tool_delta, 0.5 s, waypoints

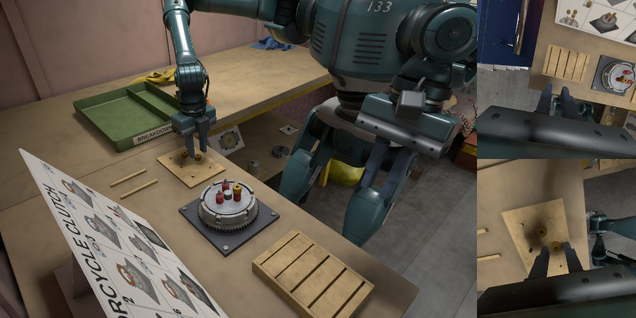R -118 477 704, -1 100 1, 73 0 68, 30. L 201 296 343, -19 97 -17, -67 0 74, 18. Base. Camera 515, -1 58 81, 100 1 0

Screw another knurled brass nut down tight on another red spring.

R500501512 L500500500 B500500500
